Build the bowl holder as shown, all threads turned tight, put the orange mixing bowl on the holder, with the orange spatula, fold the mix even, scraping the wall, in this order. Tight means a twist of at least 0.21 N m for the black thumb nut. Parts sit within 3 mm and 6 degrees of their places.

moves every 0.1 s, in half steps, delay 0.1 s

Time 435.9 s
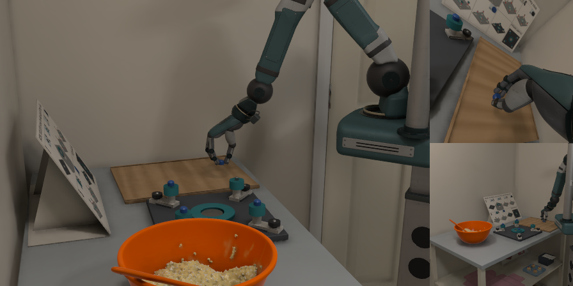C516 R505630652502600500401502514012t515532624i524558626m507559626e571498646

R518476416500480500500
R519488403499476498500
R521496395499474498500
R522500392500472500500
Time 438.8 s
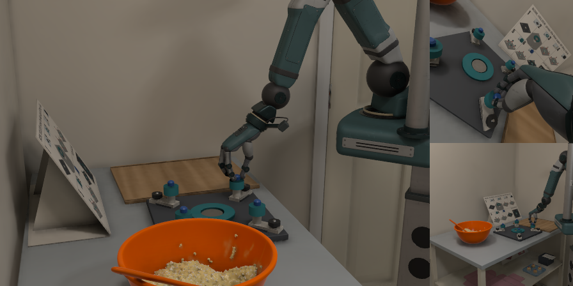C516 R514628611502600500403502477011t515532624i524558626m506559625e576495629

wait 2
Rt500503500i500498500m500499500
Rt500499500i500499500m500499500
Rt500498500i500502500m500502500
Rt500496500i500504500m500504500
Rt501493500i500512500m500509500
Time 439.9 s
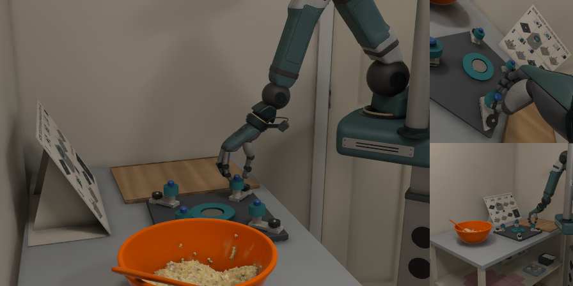C516 R514628611502600500403502477027t515526625i524568626m506568626e576495629

hold
R500492500
R500482500
R494476499
R482480497501500497500
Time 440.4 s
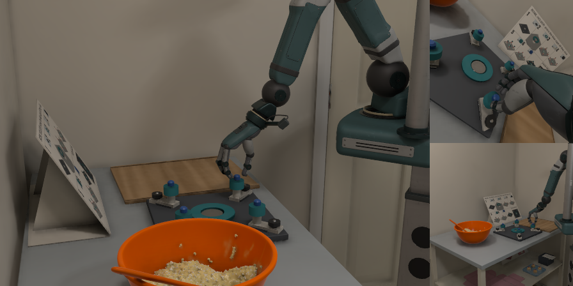C516 R514626611502600500403502477026t515526625i524568625m506568626e577494630

R473488495501500494500
R472500496501500494500
R480508498
R490516499
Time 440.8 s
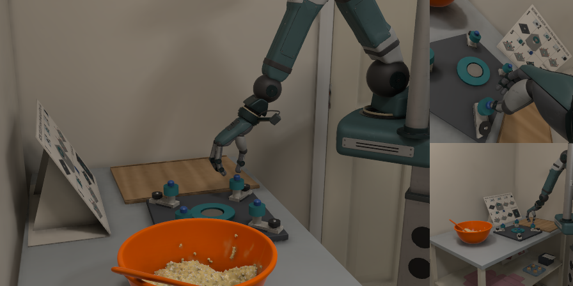C516 R509624610505600501403505477026t515526625i524568625m506568626e578494630

R497518499500500500500
R501520502
R501522502
Rt500501500
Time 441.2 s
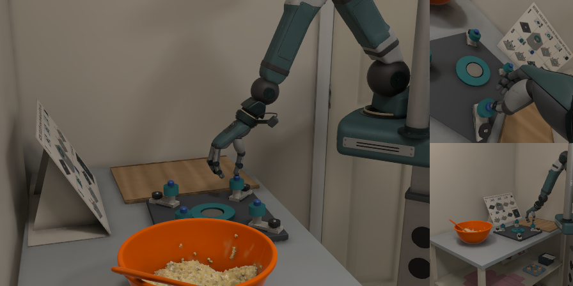C516 R508626610505600501403505477027t515526624i524568625m506568626e575495629

hold
hold
R503514501
R503500501
R509492504499500503500t501501500
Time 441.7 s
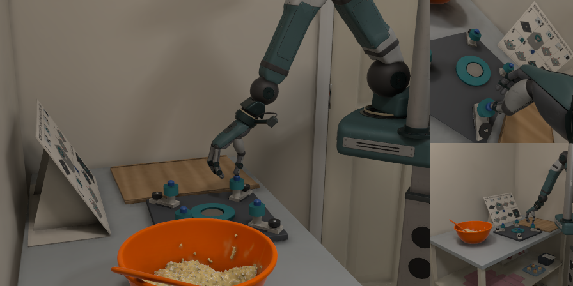C516 R509626610506600501403506477027t515526624i524568625m506568626e575495629

R523486507499500506500t501501500
R529492508498500508500
R528506506t500499500
R517518504499500503500t500499500
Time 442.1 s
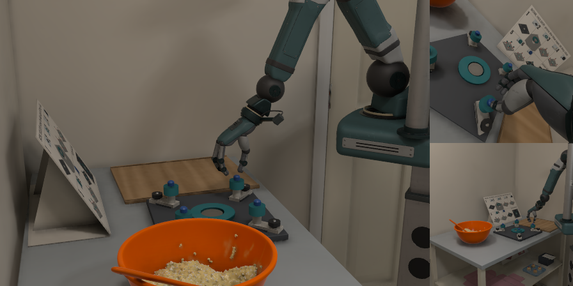C516 R512624611503600501403503477026t515527624i524568625m506568626e579493630

R508524502
R503520501
hold
hold
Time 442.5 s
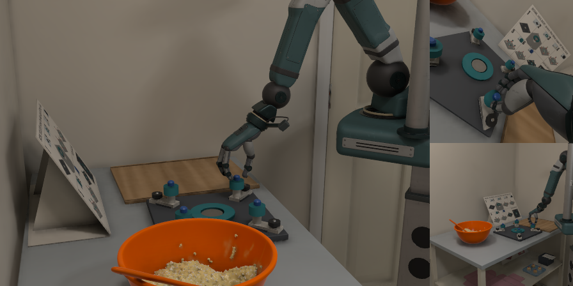C516 R514628611502600500403502477027t515526624i524568625m506568626e576495629

hold
Rt500505500i500495500m501494500
hold
Ri500495500m500494500
Rt500504500i500495500m500494500
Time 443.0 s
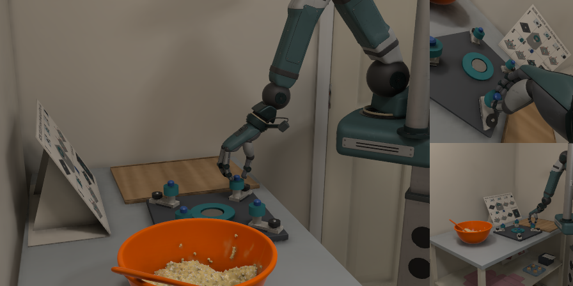C516 R514629611502600500403502477020t515529624i524564625m507563626e576495629

Rt500504500i500495500m500494500
Rt500504500i500495500m500499499
Rt500499500i499494500
Rt500503499i499498499m500496498
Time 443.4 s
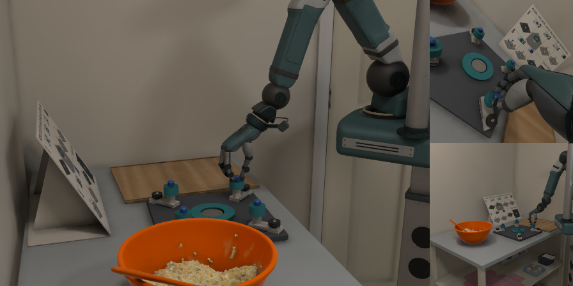C516 R514628611501600500403502477012t515532625i524559626m507560626e576495629

Rt501508497i499497498m500493498
Rt501510497i499497498
Rt501508498m499494498
hold
hold
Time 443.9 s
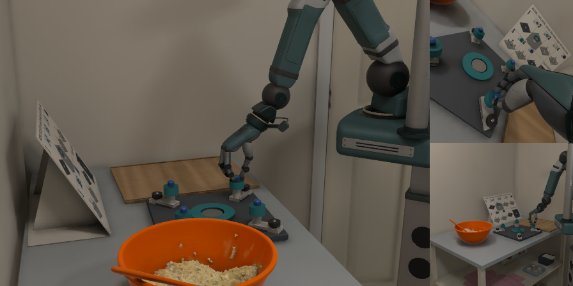C516 R514629611501600500403502477011t515533624i524559625m507559626e576495629

R500496500
R500492500
hold
Rt500509498i499495499
Rt500509497i499495498m500493497
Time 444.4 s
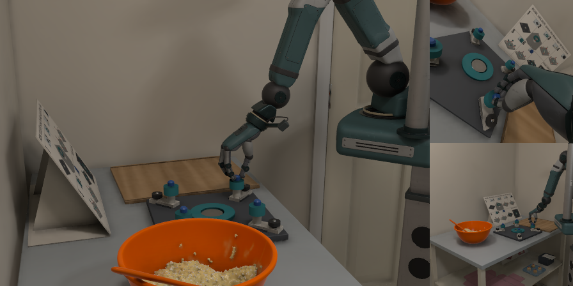C516 R514628611502600500403502477010t515534624i524559625m506559626e576495630

Rt500510497i499494498m500492497
Ri499495498
R501498502t501508497i499496499m500493497
Rt500504499i499499500m500496498
hold
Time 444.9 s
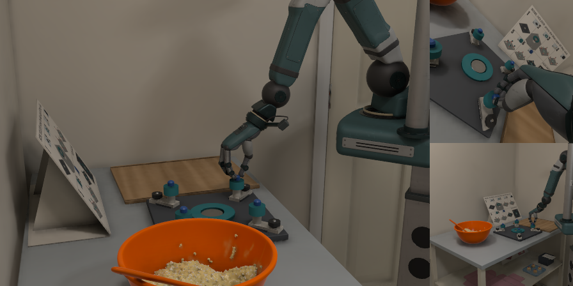C516 R514627611501600500403501477006t515536623i524556625m507557626e577494630

Rt500501500
Ri500499500m500499500
Rt500499500i500501500m500501500
Rt500497500i500503500m500503500
Rt500495500i500505500m500505500
Rt500490501i500509500m500511500
Rt500493501i500510500
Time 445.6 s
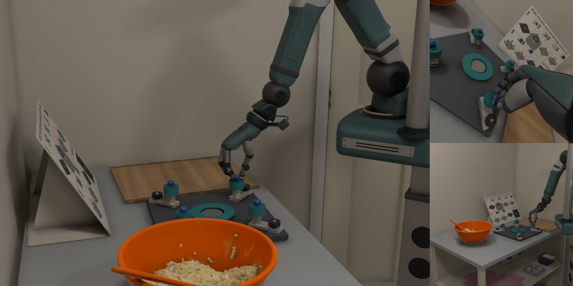C516 R514627611502600500403502477014t515532624i523561625m507561626e577494630

Ri500506500m500505499
Ri500502500
Rm500499500
R500498500m500499500
R500488496
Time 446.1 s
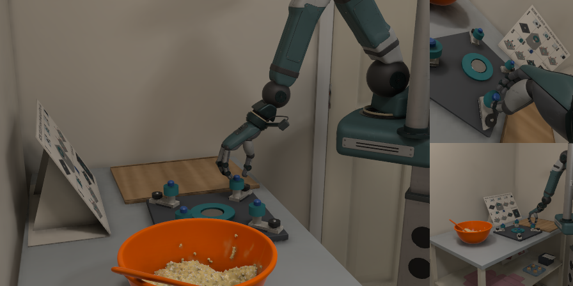C516 R514628611502600500403502477027t515526624i523568625m507568625e577494630

R500476493500498500500
R501458487500496500500
R503444482500494500500
R504438476502492499500
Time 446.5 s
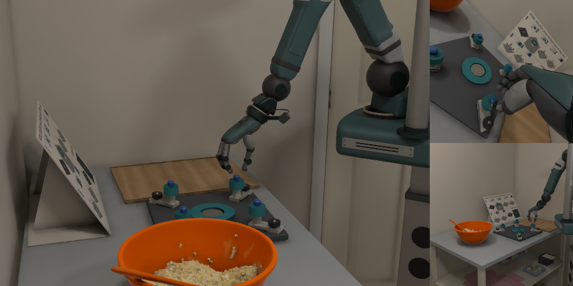C516 R514621609501600500403501475026t515526625i523568625m507568625e581492630

R503440475502490499500t500499500m500501500
R502450473504486500500
R503464470509482499500t500498500i500502500m500502500
R505476466511476498500
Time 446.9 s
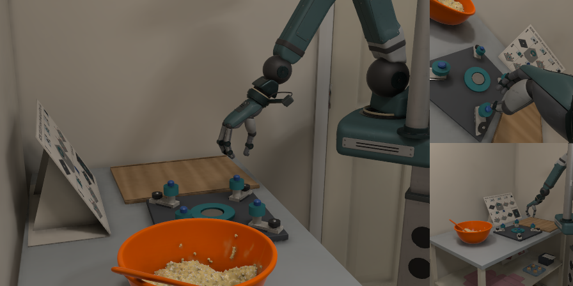C516 R515610604501600503406502467028t515526625i523568625m507568625e592487631

R504486462513472499500t501497500i500503500m500503500
R503494460516468499500
R505498459516466499500t500497500i500503500m500503500
R505502459516466499500t500498500
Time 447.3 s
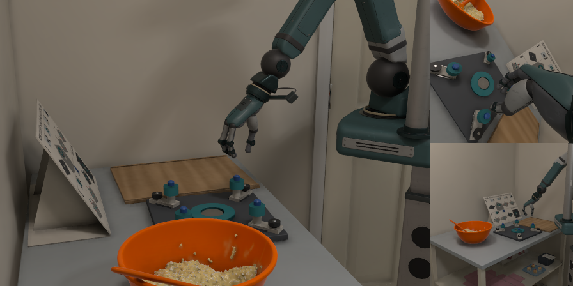C516 R516607597500599514415508448033t515523625i523571625m507571625e593487630

R505502459516464499500t500497500i500503500m500503500
R506500461516464499500
R508500460514464500500t500497500i500503500m500503500
R508500460514466500500
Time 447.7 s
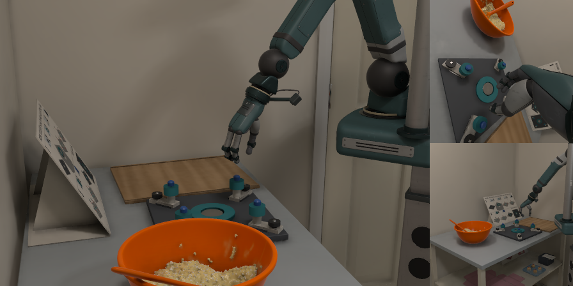C516 R516607590495597525431515430039t515520625i523574625m507574625e592488627

R508500460514466500500t500497500i500503500m500502500
R506500461514464500500
R508502460514464500500t500497500i500503500m500503500
R506500461514464500500
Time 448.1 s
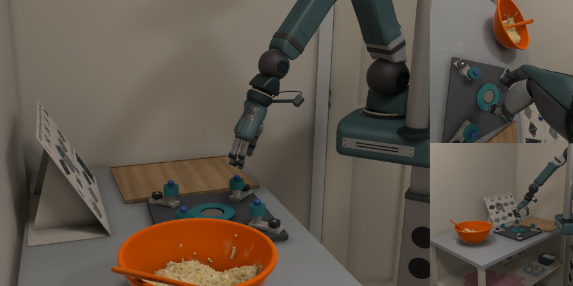C516 R517607582487593534450523416044t515517625i523577625m507576625e590489623

R506500461513466501500t500497500i500503500m500503500
R507500462513466501500t500497500
R509502461513464501500t500496500i500503500m500503500
R509502461513464501500
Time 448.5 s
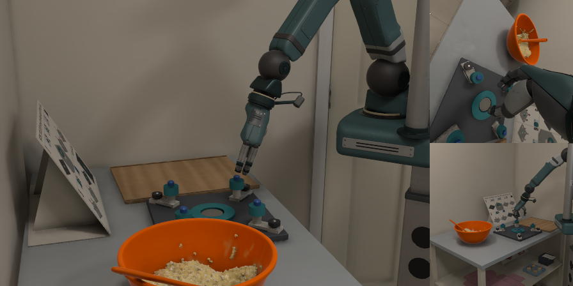C516 R518607575477589539473532409050t515514625i524580625m507580625e589491619

R507500462513466501500t500497500i500503500m500503500
R508500464513466501500
R507500462513466501500t500497500i500503500m500503500
R507500462513464501500
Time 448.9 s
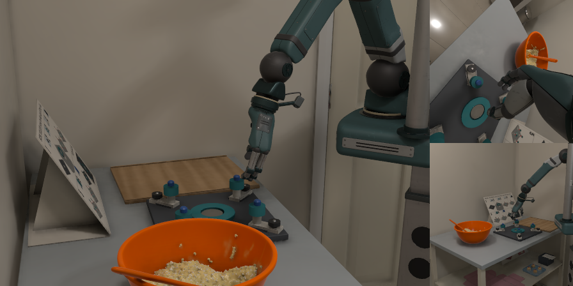C516 R519607567466585539496540409057t515511625i524583625m507583625e588492615

R507502465513464501500t501497500i500503500m500503500
R507500465511466503500
R507500465510466501500t500497500i500503500m499503500
R508500464512466500500
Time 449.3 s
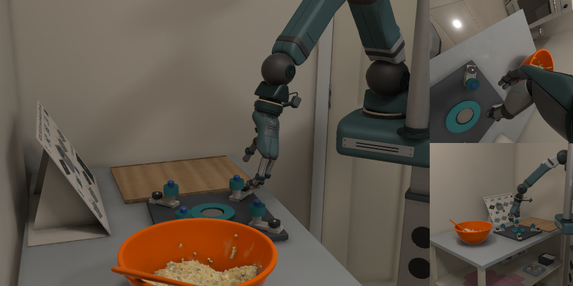C516 R520607560455581537518548414062t515508625i524586625m507586625e587494611

R507500465510466501500t500497500i500503500m500503500
R507502465510466501500m500502500
R507500465510466501500t500497500i500503500m500503500
R507500465510466501500t500497500
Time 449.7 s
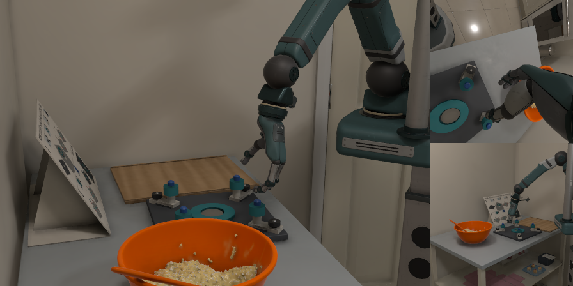C516 R521607552446578531538555426068t515506625i524589625m506589625e586497606

R505500466510466501500t500496500i500503500m500503500
R506500468510466501500
R507500465508466502500t500497500i500503500m500503500
R505500466508466502500
